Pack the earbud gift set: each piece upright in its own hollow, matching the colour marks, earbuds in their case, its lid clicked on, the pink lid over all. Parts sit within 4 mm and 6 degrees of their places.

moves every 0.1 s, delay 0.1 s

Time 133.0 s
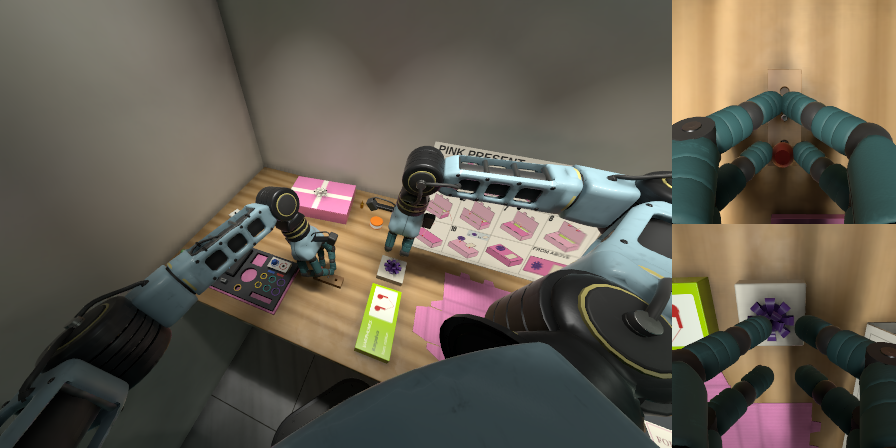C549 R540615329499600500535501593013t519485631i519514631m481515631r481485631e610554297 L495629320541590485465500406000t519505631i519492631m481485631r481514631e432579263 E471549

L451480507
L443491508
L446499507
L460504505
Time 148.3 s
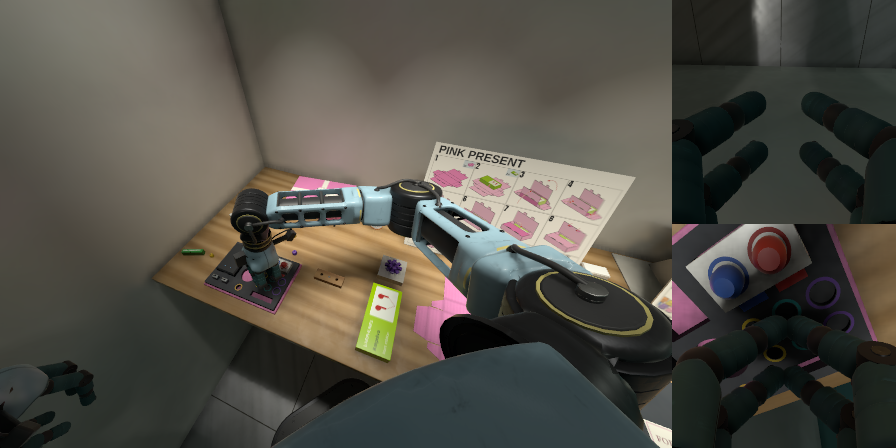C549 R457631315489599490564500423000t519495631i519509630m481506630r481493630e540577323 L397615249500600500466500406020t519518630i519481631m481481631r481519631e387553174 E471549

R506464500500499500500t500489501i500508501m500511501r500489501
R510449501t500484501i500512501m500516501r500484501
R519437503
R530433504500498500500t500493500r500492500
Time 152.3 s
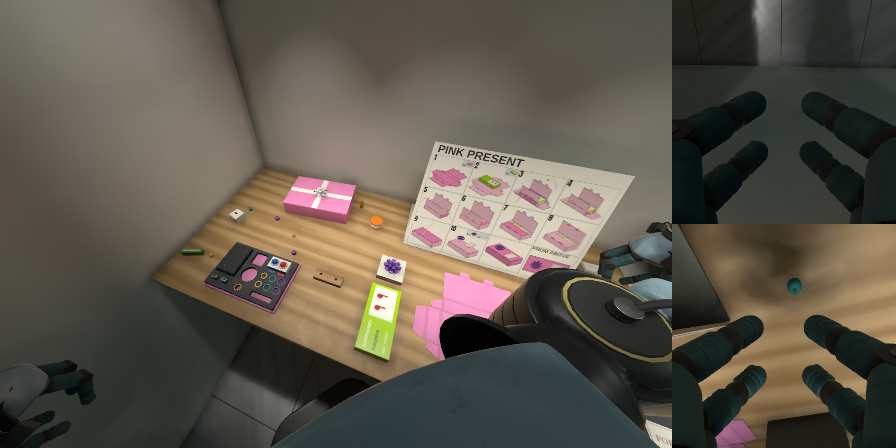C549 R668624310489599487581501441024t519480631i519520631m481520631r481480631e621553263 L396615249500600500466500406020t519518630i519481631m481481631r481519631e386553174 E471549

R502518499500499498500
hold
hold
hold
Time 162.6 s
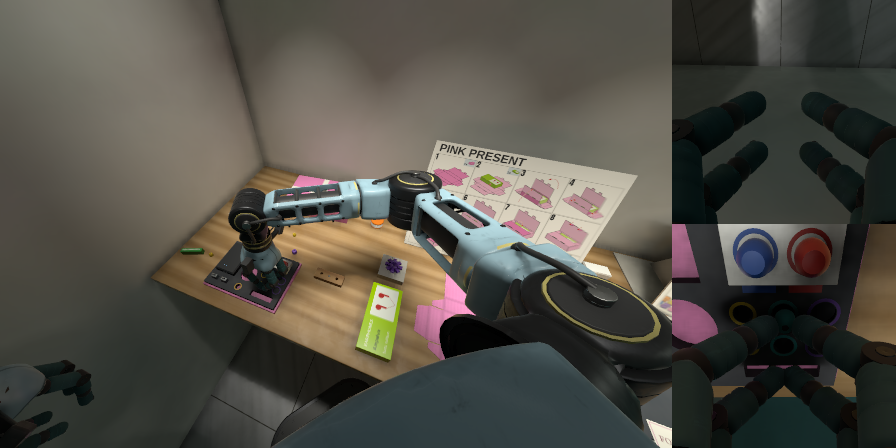C549 R459631313495599486594500465007t519489631i519512631m481506630r481494630e539572324 L397614249500600500466500406020t519518630i519481631m481481631r481519631e388553173 E471549

R501502499
hold
hold
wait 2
Rt500503499i500495498m500497499r500503499
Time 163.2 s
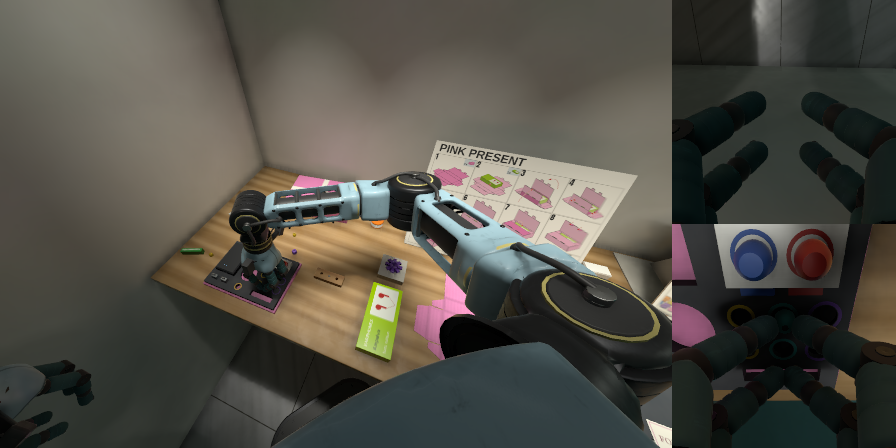C549 R459632312495599486594500465007t519489631i519512631m481506630r481494630e539573324 L397614249500600500466500406020t519518630i519481631m481481631r481519631e388553173 E471549

Rt500500499i500499500m500501500r500501500
Rt500498500i500502500m500502500r500498500
Rt500496500i500505500m500504500r500496500
Rt500496500m500504500r500495500
hold
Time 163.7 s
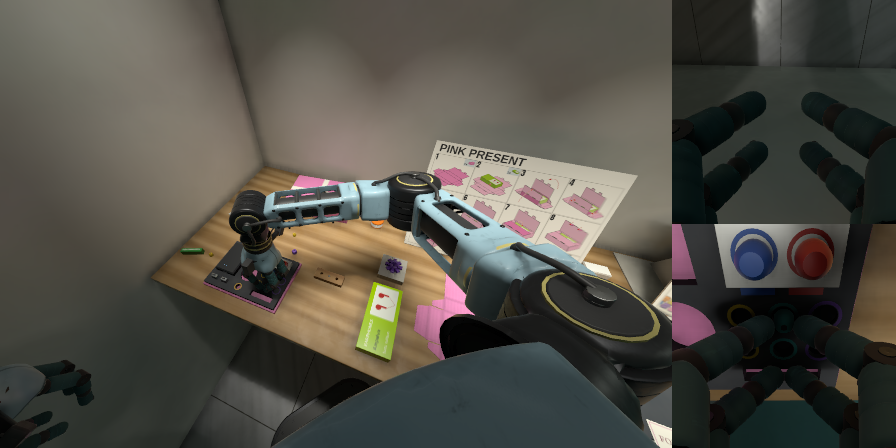C549 R459632312495599486594500465012t519486631i519515631m481509630r481491630e539573324 L397614249500600500466500406020t519518630i519481631m481481631r481519631e388553173 E471549

Ri500503500r500498500
Ri500503500
R501498500i500501500
R501495500i500498500
R501491500m500502500r500498500
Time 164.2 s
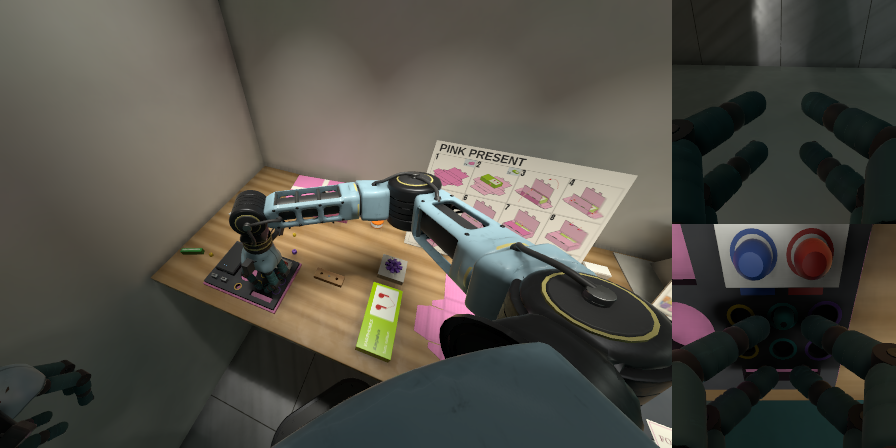C549 R459632312495599486594500465018t519484631i519518631m481511630r481488630e539573324 L397614249500600500466500406020t519518630i519481631m481481631r481519631e388553173 E471549

R502489500t500501500m500503500r500497500
R502488500
R501489500m500502501r500498501
R501492500
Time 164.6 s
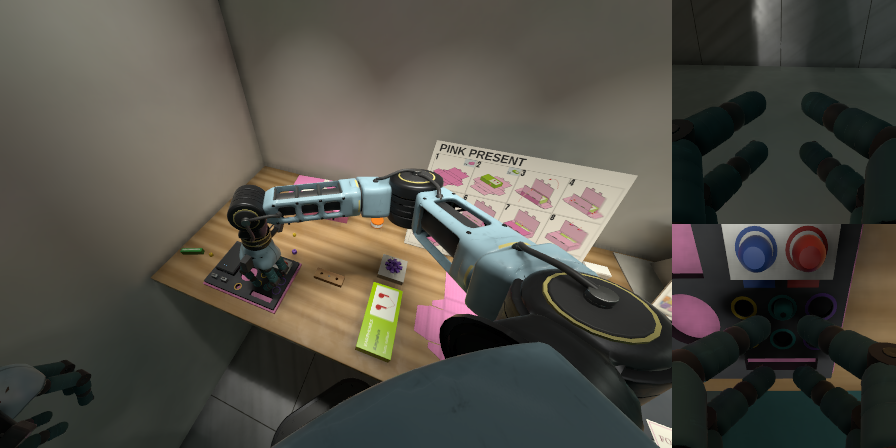C549 R459628313494599486594500465015t519485631i519516631m481514631r481486630e539572324 L397614249500600500466500406020t519518630i519481631m481481631r481519631e388553173 E471549

Rm500501500
R501498499m500501500r500499500
hold
hold
R507494500t500488500i500511500m500512500r500488500
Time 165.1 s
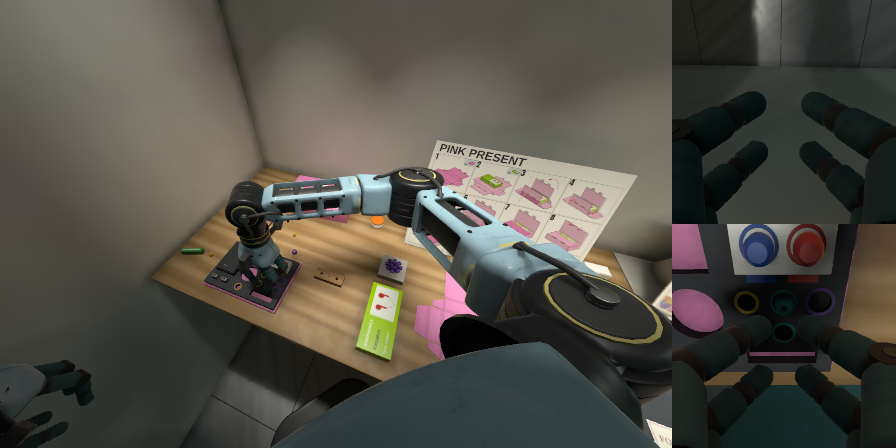C549 R459627312495599486594500465015t519485631i519516631m481515631r481485631e539571325 L397614249500600500466500406020t519518630i519481631m481481631r481519631e388553173 E471549

R514487501t500476500i500523500m500524500r500476500
R526473502501500499500t500475500i500525500m500525500r500475500
R537461502
R548451503502500499500
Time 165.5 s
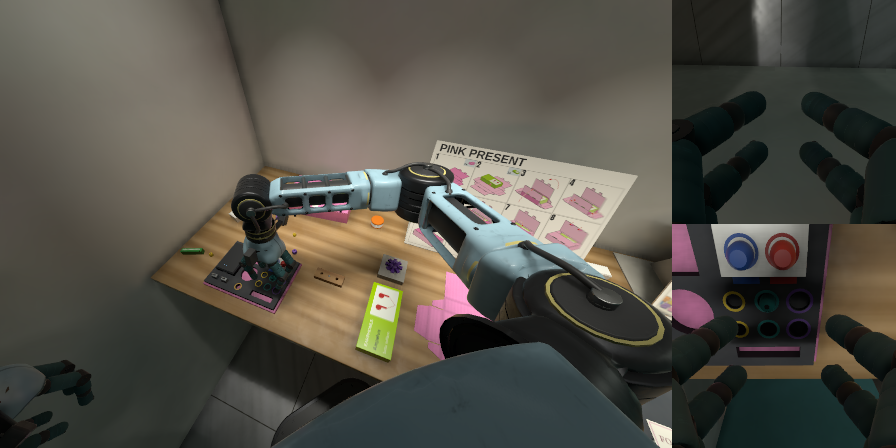C549 R465621313495599487594500465059t519461631i519536632m481537632r481463632e543569326 L397614249500600500466500406020t519518630i519481631m481481631r481519631e388553173 E471549

R555447503502500499500
R561447503503500498500
R564449504
R567452504503500497500
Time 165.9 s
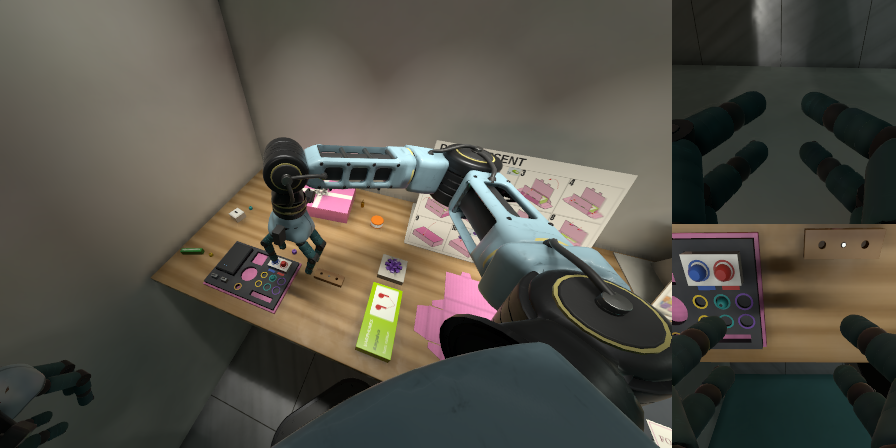C549 R483604314495599491594502465068t519458631i519542631m481542631r481458631e559562328 L397614249500600500466500406020t519518630i519481631m481481631r481519631e387553173 E471549

R568455504503500497500
R571459505504500497500
R573464505503500497500
R576469506503500497500
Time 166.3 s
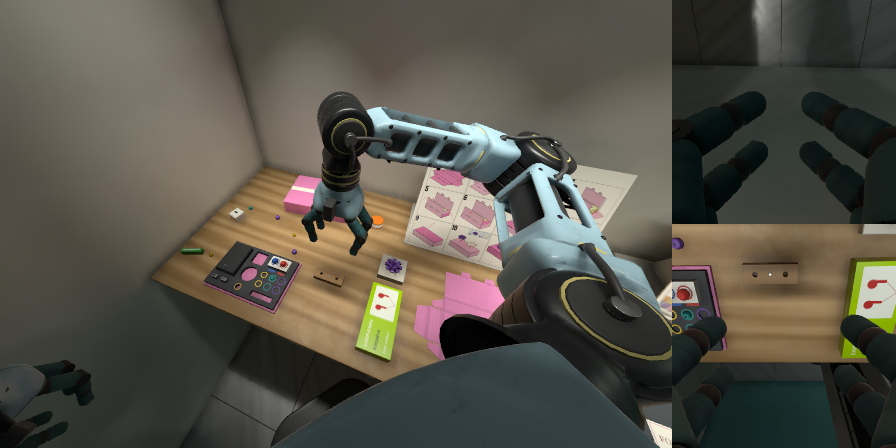C549 R506588317496600495593502465069t519457631i519542631m481542631r481458631e579555323 L397614249500600500466500406020t519518630i519481631m481481631r481519631e387553173 E471549

R577474506504500496500
R579478506504500496500
R580483505504500496500
R580487505504500497500
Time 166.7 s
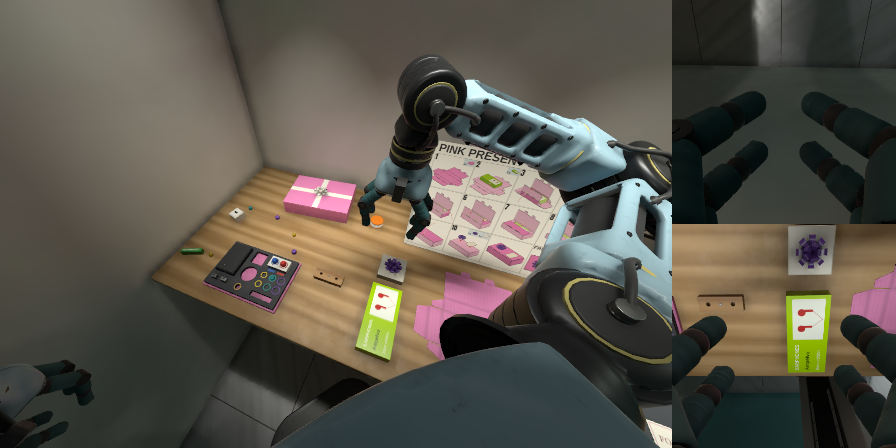C549 R532580319499600500594502465069t519457631i519542631m481542631r481458631e601551308 L397614249500600500466500406020t519518630i519481631m481481631r481519631e387553173 E471549

R581490504504500497500e542499426
R581491503504501497500e532497422
R581492502503501497500e524490418
R581493500503501497500e513478416
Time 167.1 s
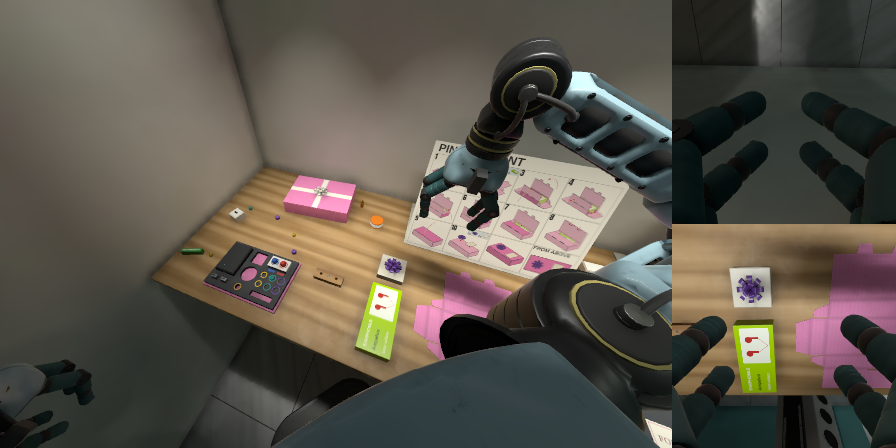C549 R559576322500600505593502464069t519457631i519542631m481542631r481458631e617550283 L397614249500600500466500406020t519518630i519481631m481481631r481519631e387553174 E471549

R582493499e502468418
R582492497503501498500e495473427
R582491496503501498500
R582491495502502498500
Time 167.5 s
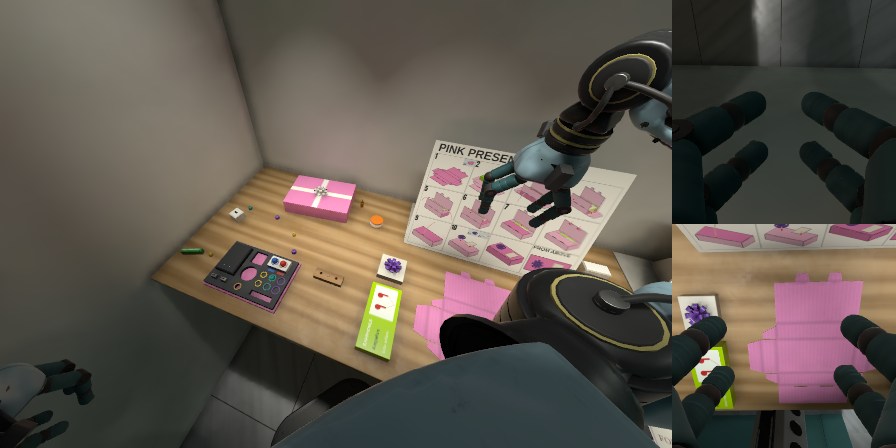C549 R587574322502600508593501463069t519457631i519542631m481542631r481458631e620542255 L397614249500600500466500406020t519518630i519481631m481481631r481519631e387553174 E471549

R583493495502502498500
R583495494502503498500
R583497494502503497500
R582499493502503497500
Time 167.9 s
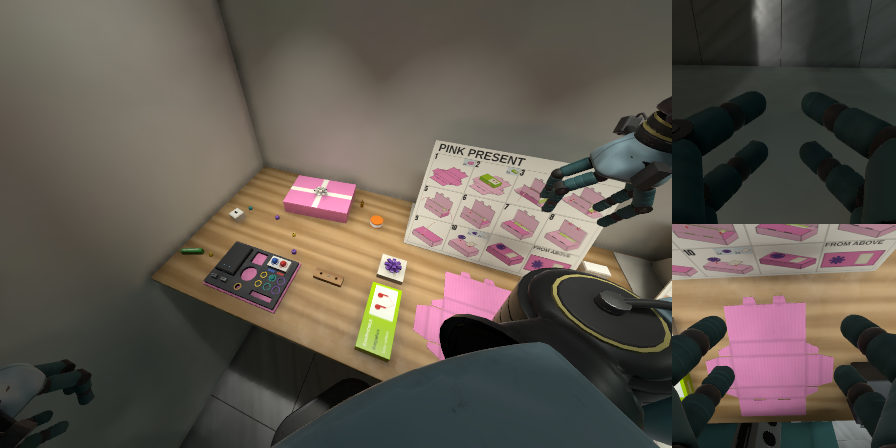C549 R615572321502599510592502461069t519457631i519542631m481542631r481458631e618541243 L396614249500600500466500406020t519518630i519481631m481481631r481519631e387553174 E471549

R582502494502503497500e501504501
R581507495503503497500
R580512496504503496500
R578521498505504496500
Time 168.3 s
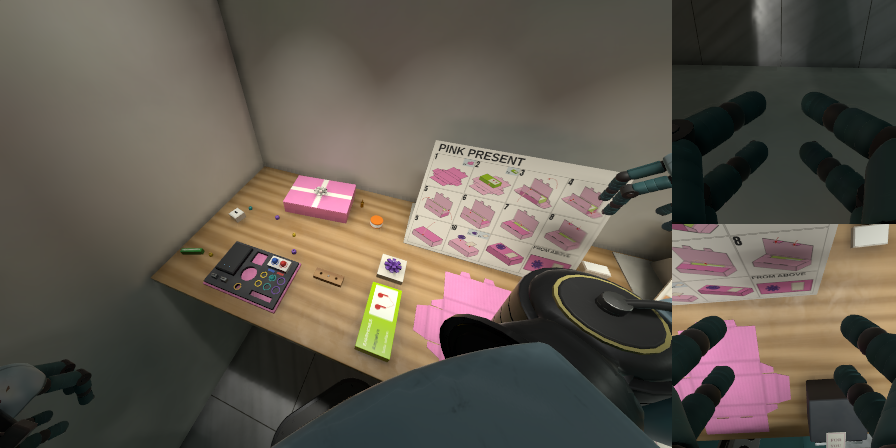C549 R643573319504599512591502458069t519457631i519542631m481542631r481458631e618542243 L396614249500600500466500406020t519518630i519481631m481481631r481519631e387553174 E471549

R574529501506504495500
R567541505506503495500
R558550509506501494500
R545560515506499494500e505526520
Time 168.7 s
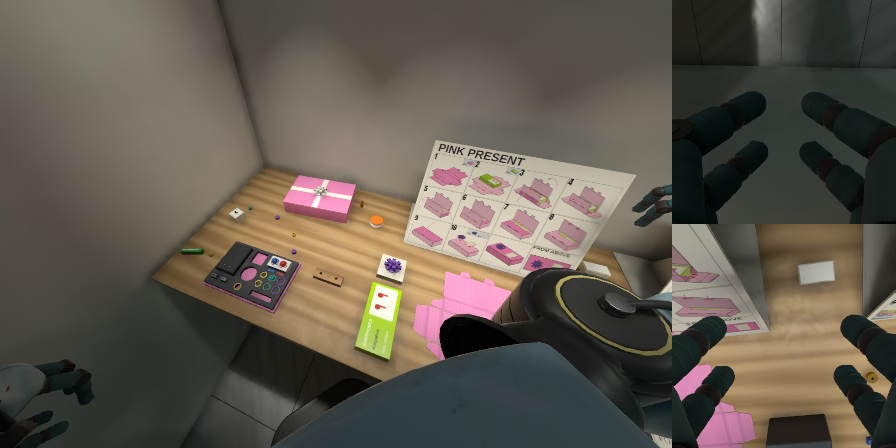C549 R667584321507598519589502455069t519457631i519542631m481542631r481458631e620545249 L396614249500600500466500406020t519518630i519481631m481481631r481519631e387553174 E471549

R532566519505497495500e504529520
R520568520504496496500e501530519
R512566518503495497500
R511562513503494497500
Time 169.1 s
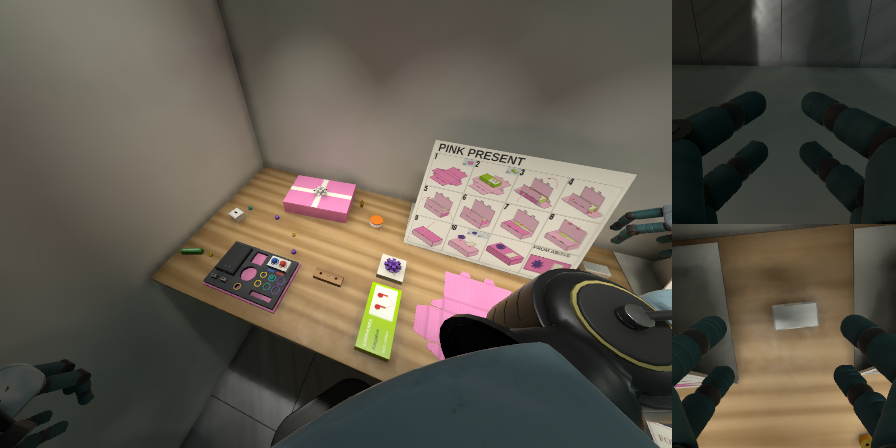C549 R678603326510597524591501458069t519457631i519542631m481542631r481458631e621554257 L396614249500600500466500406020t519518630i519481631m481481631r481519631e387553174 E471549

R513557507503494498500
R514545502502495498500
R512531498501497498500
R508516497
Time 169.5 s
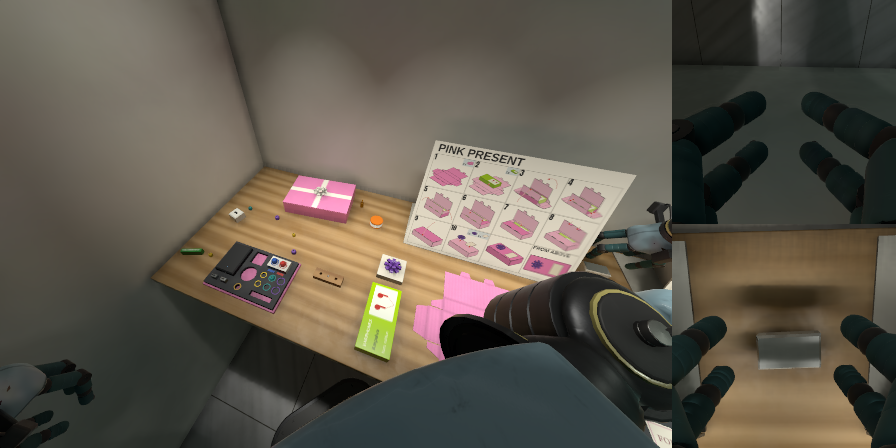C549 R682625330509596527593501464069t519457631i519542631m481542631r481458631e620561264 L396614249500600500466500406020t519518630i519481631m481481631r481519631e386553174 E471549

hold
hold
hold
hold
hold
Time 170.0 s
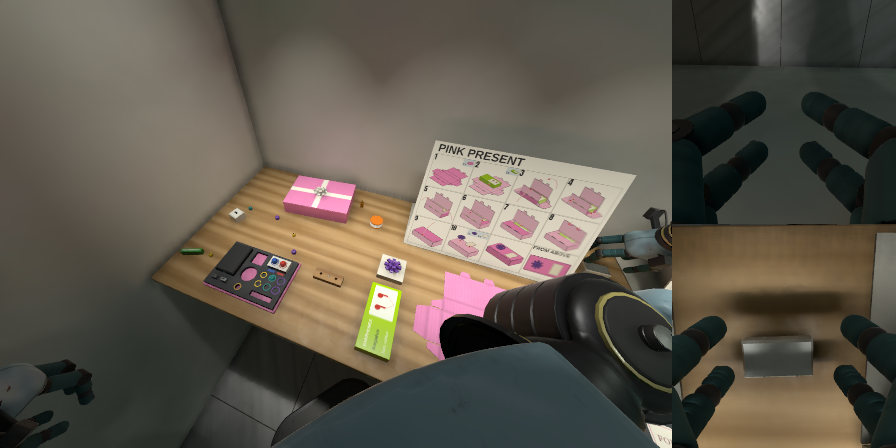C549 R684628329511596527594500465069t519457631i519542631m481542631r481458631e620563266 L396614249500600500466500406020t519518630i519481631m481481631r481519631e387553174 E471549

R499499500
R498500500
hold
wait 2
R499504501500499500500
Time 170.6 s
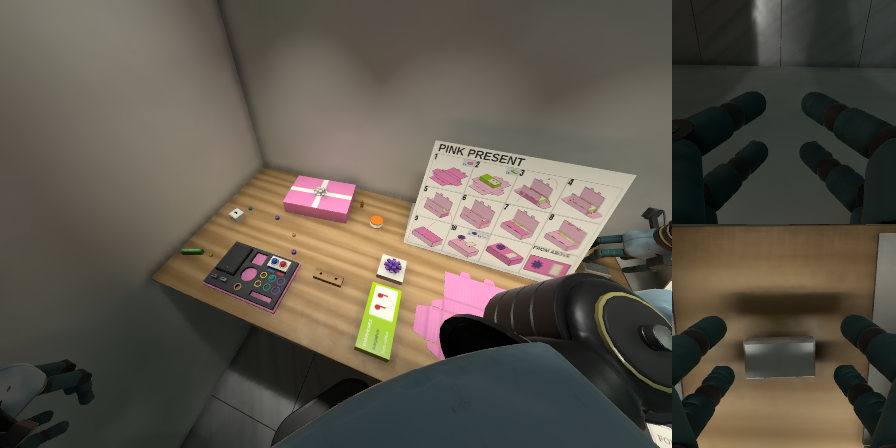C549 R684628329511596527594500465069t519457631i519542631m481542631r481458631e620563266 L396614249500600500466500406020t519518630i519481631m481481631r481519631e387553174 E471549

R499509503500498500500
R498514504
R499516504500498500500
R499514502
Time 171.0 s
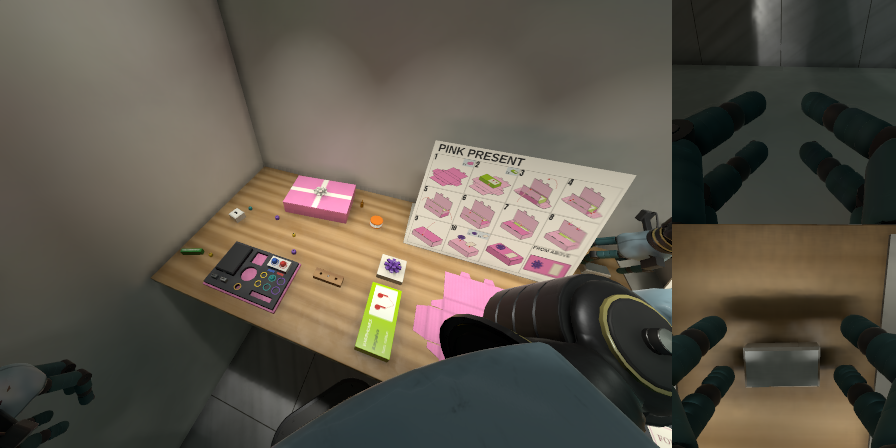C549 R683632330510596528594500467069t519457631i519542631m481542631r481458631e620564267 L396614249500600500466500406020t519518630i519481631m481481631r481519631e387553174 E471549

R500510500
R499505499
R499502499
hold
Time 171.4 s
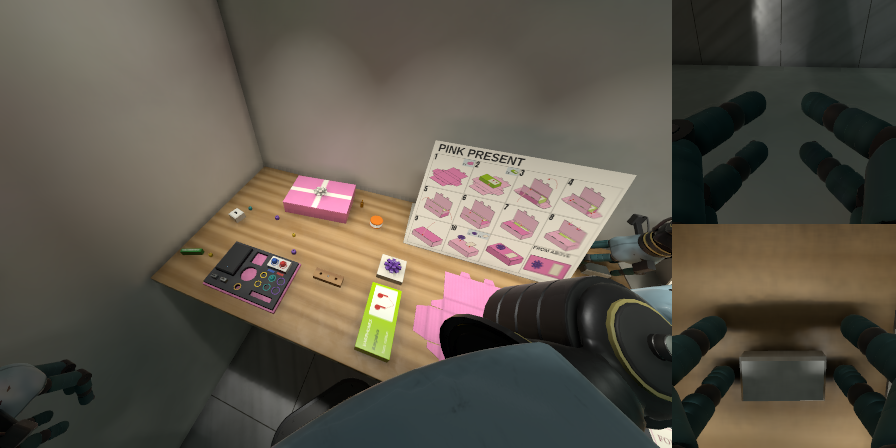C549 R683635331510596528595500467069t519457631i519542631m481542631r481458631e619566269 L396614249500600500466500406020t519518630i519481631m481481631r481519631e387553174 E471549

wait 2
R500500499t500505500i500495500m500495500r500505500
R500501499
Rt500505500i500495500r500505500
Rt500505500i500495500m500495500r500505500
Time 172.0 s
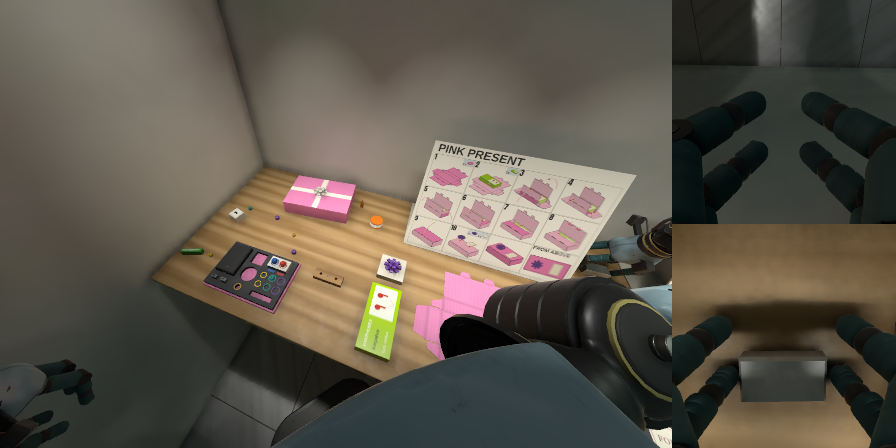C549 R683636331510596528595500467061t519462631i519539631m481539631r481461631e619566270 L396614249500600500466500406020t519518630i519481631m481481631r481519631e387553174 E471549

Rt500505500i500495500m500495500r500505500
Rt500505500i500495500m500495500r500505500
Rt500505500i500495500m500500499r500500499
Rt500505500i500495500m500501500r500499500
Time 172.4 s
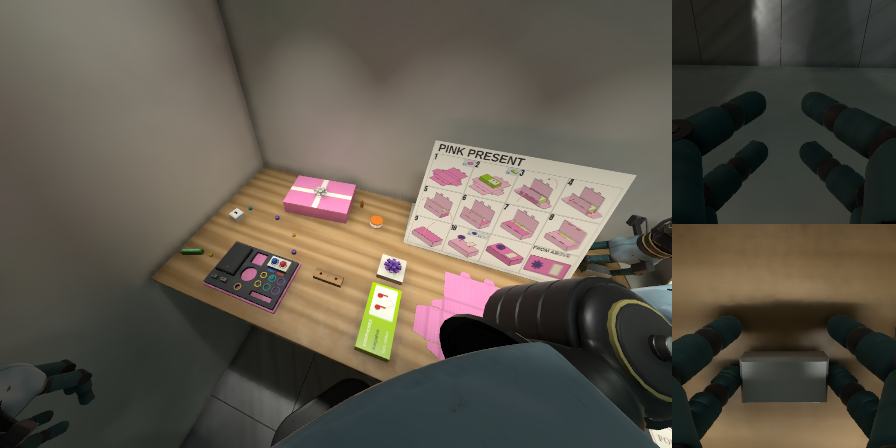C549 R683636331510596528595500467050t519467631i519534631m481536631r481464631e619567270 L396614249500600500466500406020t519518630i519481631m481481631r481519631e387553174 E471549

Rt500505500i500495500
Rt500505500i500495500
Rt500505500i500495500
Rt500505500i500495500
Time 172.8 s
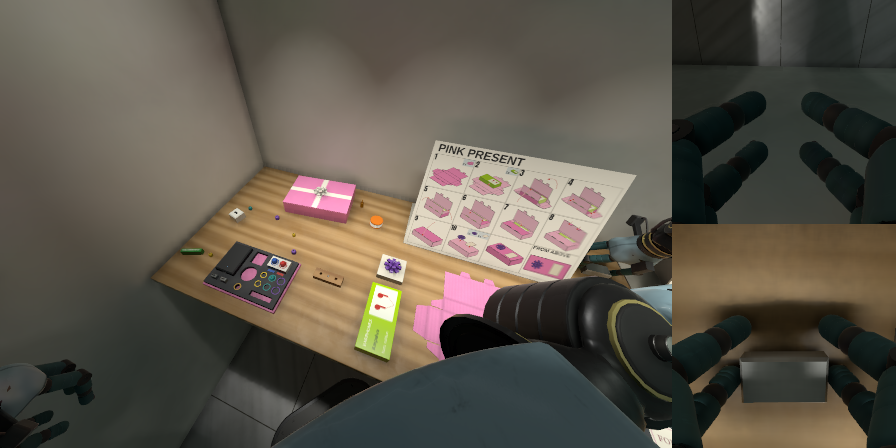C549 R683636331510596528595500467039t519473631i519528631m481537631r481463631e619567270 L396614249500600500466500406020t519518630i519481631m481481631r481519631e387553174 E471549

Rt500505500i500495500
Rt500505500i500494500
Rt500505500i500495500
Rt500505500i500495500
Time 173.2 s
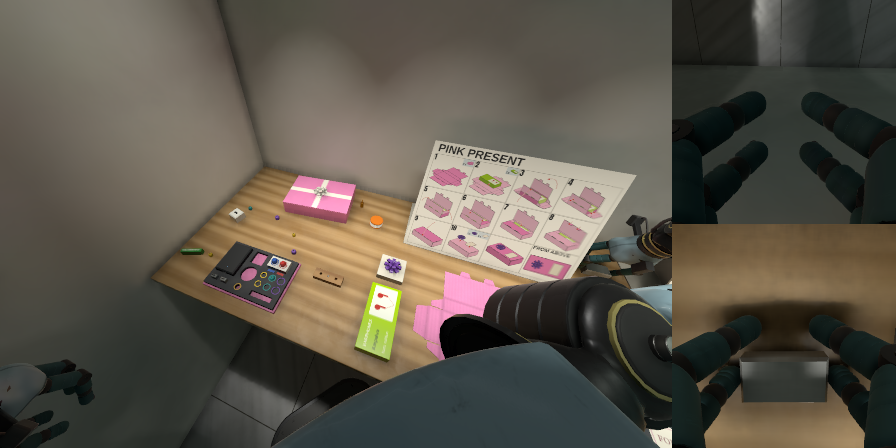C549 R683636331510596528595500467026t519480631i519522631m481537631r481463631e619567270 L396614249500600500466500406020t519518630i519481631m481481631r481519631e387553174 E471549

Rt500505500i500495500
Rt500505500i500495500
Rt500505500i500495500
Rt500505500i500495500
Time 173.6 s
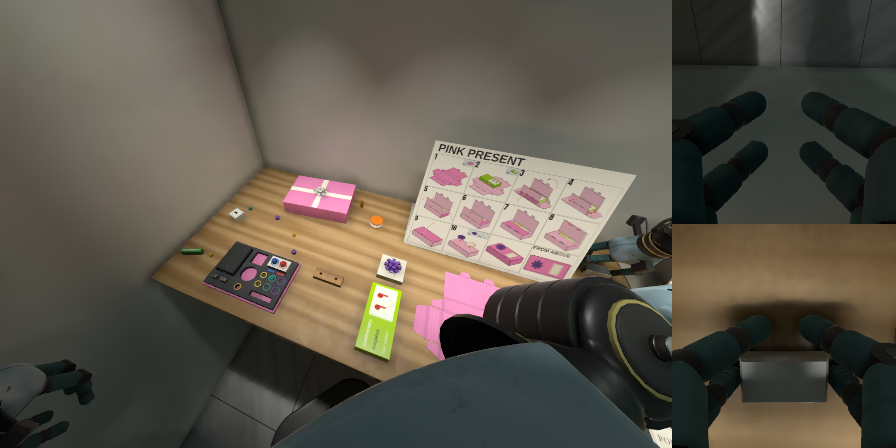C549 R683636331510596528595500467015t519486631i519516631m481537631r481463631e619567270 L396614249500600500466500406020t519518630i519481631m481481631r481519631e387553174 E471549

Rt500505500i500495500
Rt500505500i500495500
Rt500505500i500495500
Rt500505500i500495500
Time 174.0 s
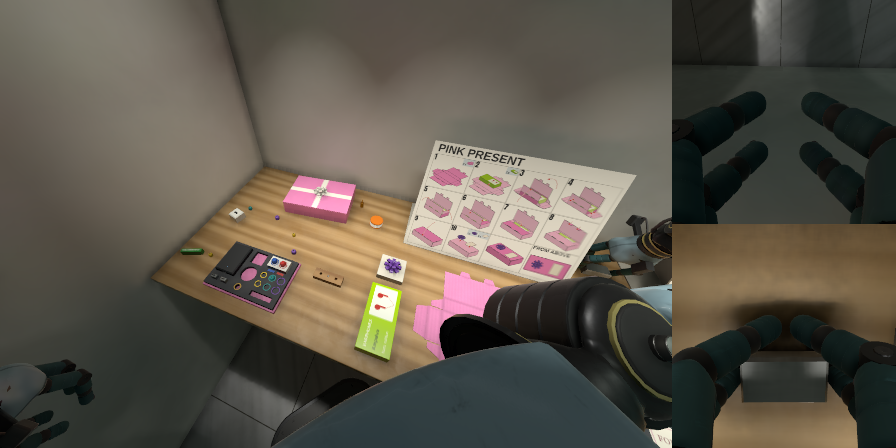C549 R683636331510596528595500467003t519492631i519511631m481537631r481463631e619567270 L396614249500600500466500406020t519518630i519481631m481481631r481519631e387553174 E471549

Ri500495500
Rt500503498i500495498m500495499r500505499
Rt500512493i500482490m500479496r500521496
R499498499t500501500i500496499m500499500r500501500
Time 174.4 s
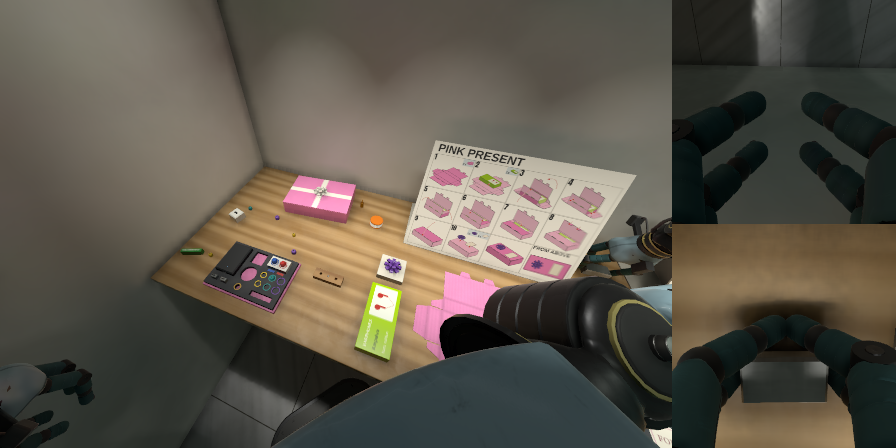C549 R683636331510596528595500467000t519495631i519508631m481536631r481464631e619567270 L396614249500600500466500406020t519518630i519481631m481481631r481519631e387553174 E471549

R499491498t500503499i500495498m500496500r500504500
R498482495i500494498
R496466490500499501500i500494497e504488478
R494451484499499501500e504481470
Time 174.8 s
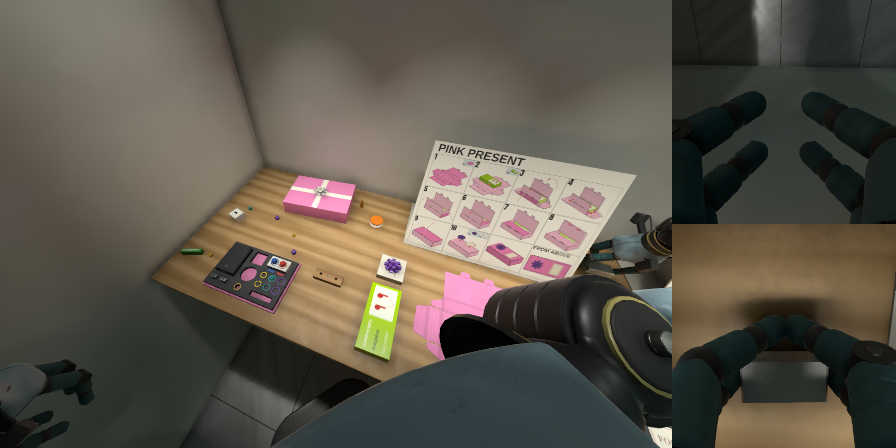C549 R683633330510596527595500467000t519495631i519507631m481535631r481465631e619565268 L396614249500600499466500406020t519518630i519481631m481481631r481519631e386553174 E471549

R492438480498498501500i500495498e503477468
R489430479498497501500i500495498e501473468
R485427482498497501500t500503499e500473472
R479427487498497501500e499472478
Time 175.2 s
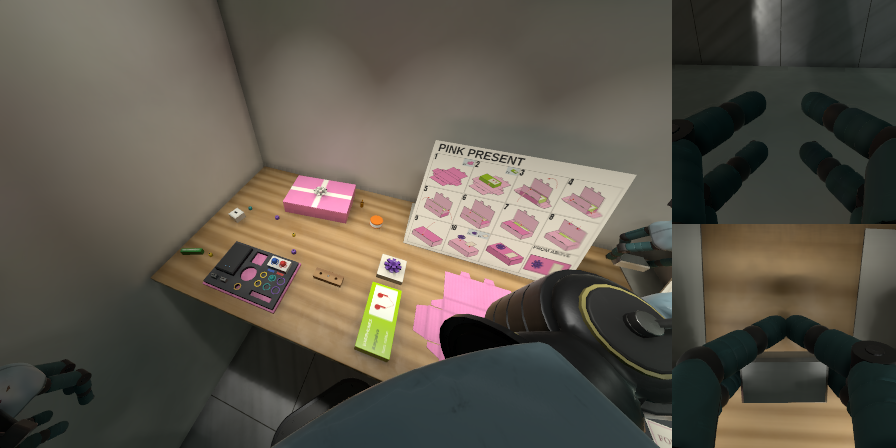C549 R680612324508596526595500470000t519495631i519508631m481535631r481465631e621558257 L396614249500600499466499406020t519518630i519481631m481481631r481519631e386553174 E471549

R470430496497497501500e497473483
R460435504497497502500i500495498e498475490
R449445513496497502500t500502499e497479494
R441456520496497502500e498483499
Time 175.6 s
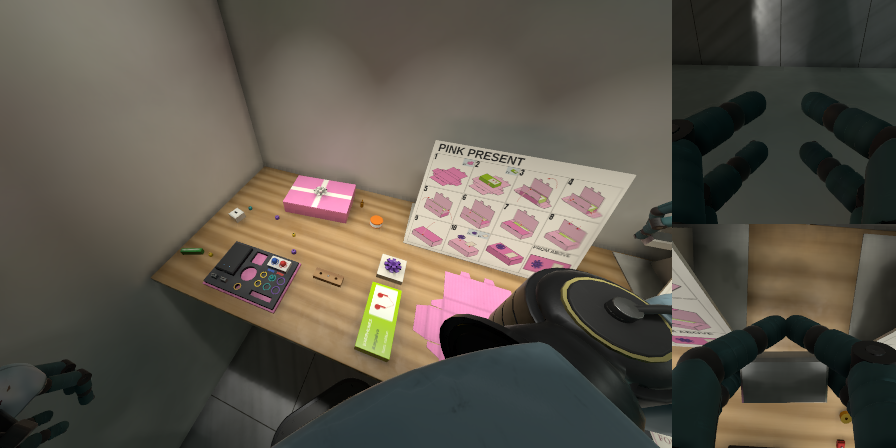C549 R670588323507597524596500473000t519495631i519507631m481535631r481465631e620549250 L396614249500600499466500406020t519518630i519481631m481481631r481519631e387553174 E471549

R435470525497497501500i500496498e499488502
R430481527e500493504
R427493527
R426501525501499502500
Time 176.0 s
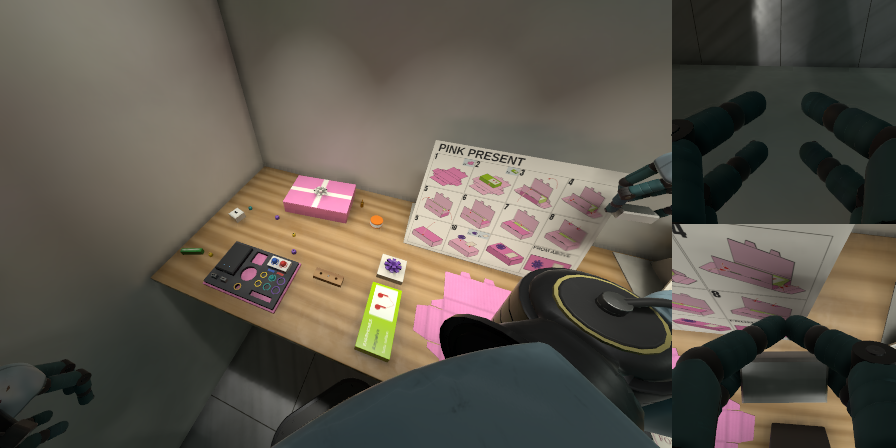C549 R651578330507598521597499476000t519495631i519508631m481535631r481465631e620544250 L396614249500600499466500406020t519518630i519481631m481481631r481519631e387553174 E471549

R425508522
R425513519502499501500i500496498
R425518516503499501500e502505508
R425521514503499500500
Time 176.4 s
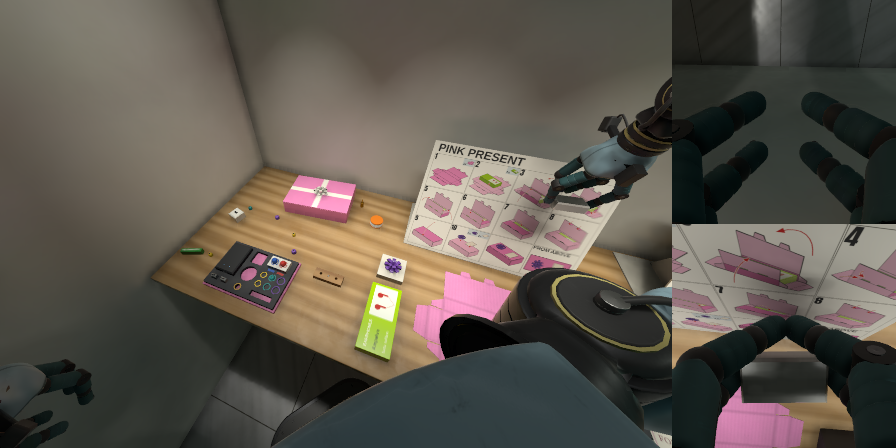C549 R622581338507597522597499476000t519495631i519508631m481535631r481465631e620543251 L396614249500600499466500406020t519518630i519481631m481481631r481519631e387553174 E471549

R425522511504500501500
R425523509503501501500
R424523506503501501500
R424522504502501501500e500504537
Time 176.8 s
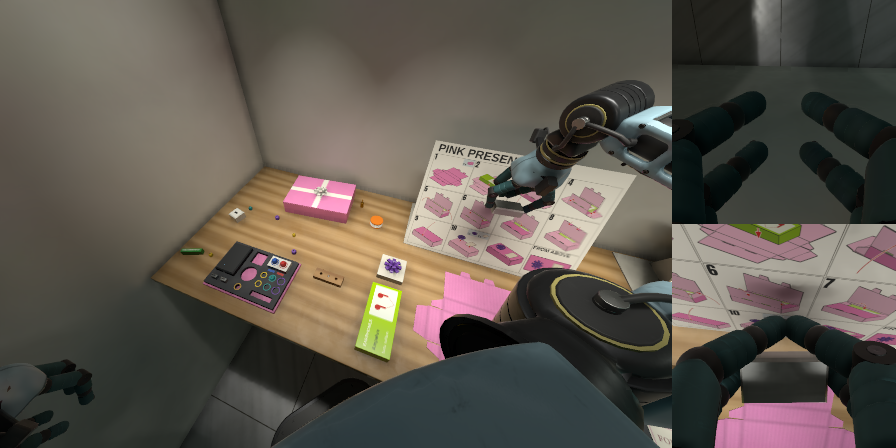C549 R597589342508596525597499476000t519495631i519508631m481535631r481465631e620543256 L396614249500600500466500406020t519518630i519481631m481481631r481519631e387553174 E471549

R423520501e499507543
R423519499501501501500
R423517497500502501500
R424516495
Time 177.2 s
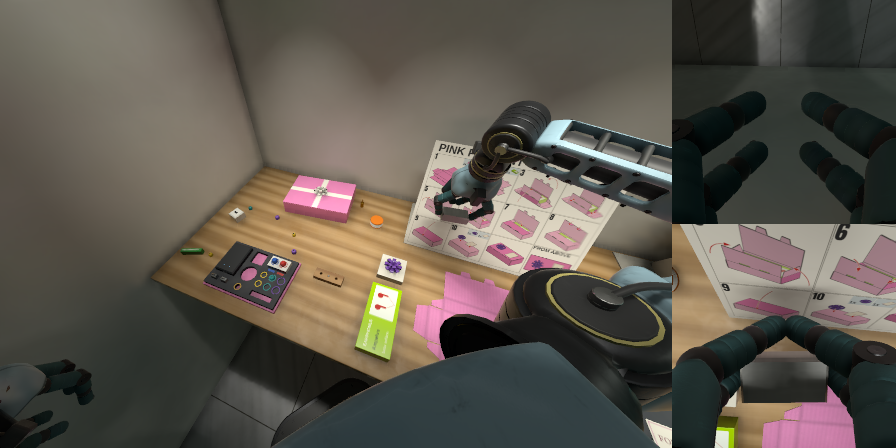C549 R574595343508596527597499475000t519495631i519508631m481535631r481465631e620545271 L396614249500600499466500406020t519518630i519481631m481481631r481519631e387553174 E471549

R424515493500502501500t500501499
R424515492500502502500
R424515491
R424516490499502501500t500502499
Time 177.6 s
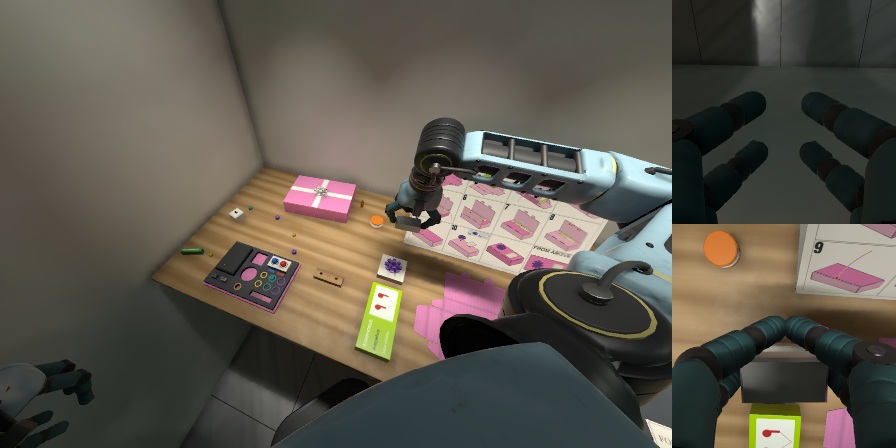C549 R544601340508596526596499472000t519494631i519507631m481535631r481465631e612551294 L397614249500600499466500406020t519518630i519481631m481481631r481519631e387553174 E471549

R425517490e439528560
R425518490500502501500
R426519490t500502499
R426520489502502501500
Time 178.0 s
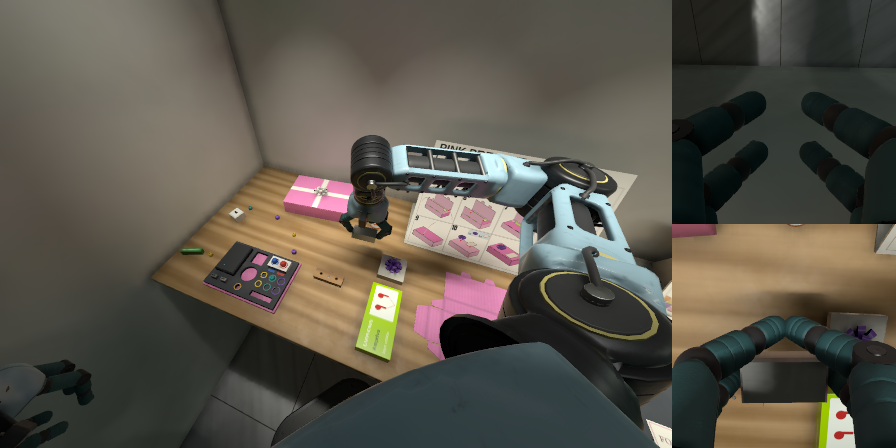C549 R518607337509596525595499469000t519494631i519507631m481535631r481465631e592561315 L397614249500600499466500406020t519518630i519481631m481481631r481519631e387553173 E471549

R426522489
R426522490502501500500
R426522490502501500500e424509511
R428521490502502501500e426502505
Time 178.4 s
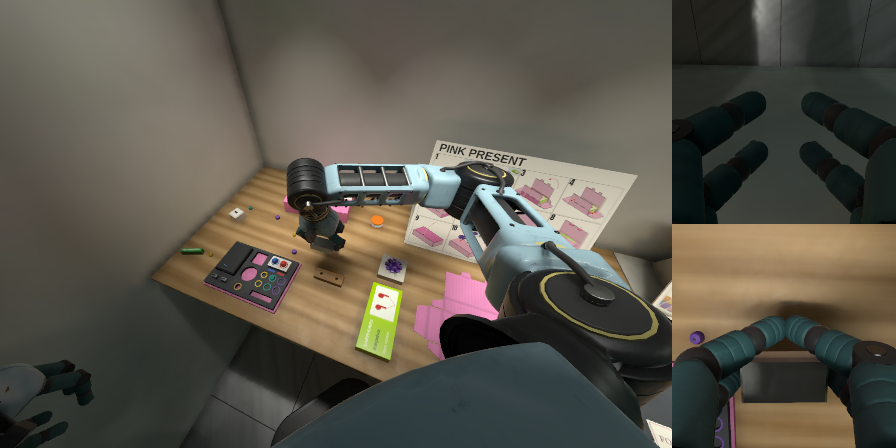C549 R493615334510596526594499467000t519494631i519507631m481535631r481465631e566568325 L397614249500600499466500406020t519518630i519481631m481481631r481519631e387553173 E471549

R434519491502502501500
R444516493
R460512495i500497498
R476507497
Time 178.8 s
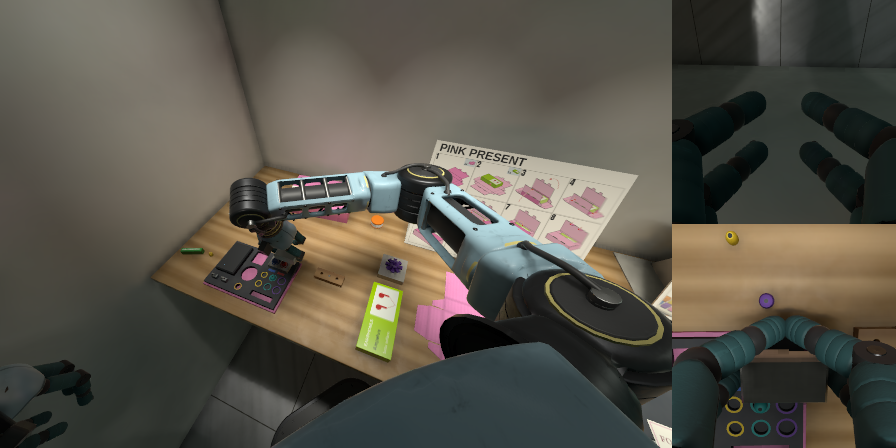C549 R470621330512596527594499465000t519494631i519507631m481535631r481465631e542569326 L397614249500600499466500406020t519518630i519481631m481481631r481519631e388553173 E471549

R490503499501500502500
hold
R500500500
hold
